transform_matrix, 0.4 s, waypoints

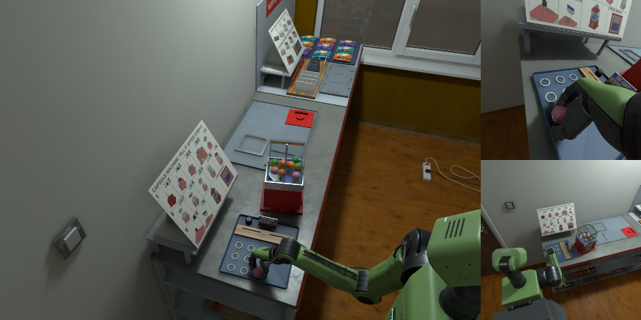R 522 -218 28, 7 29 -95, 76 -64 -14, 46, tips 15 16 125, 24 78 126, 6 77 126, -10 40 66. Base. Camera 335 426 1210, 26 -69 -67, -94 -34 -2
matrix: 0.649 0.757 0.073 0.522 0.713 -0.639 0.289 -0.218 0.266 -0.135 -0.954 0.028; gripper: 0.046; thumb: 0.015 0.016 0.125; index: 0.024 0.078 0.126; middle: 0.006 0.077 0.126; ring: -0.010 0.040 0.066
base: 0.000 0.000 0.000

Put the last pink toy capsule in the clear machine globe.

matrix: 0.654 0.753 0.070 0.522 0.713 -0.645 0.276 -0.218 0.253 -0.130 -0.959 0.028; gripper: 0.033; thumb: 0.015 0.023 0.125; index: 0.024 0.071 0.126; middle: 0.006 0.070 0.126; ring: -0.010 0.040 0.065
base: 0.000 0.000 -0.001
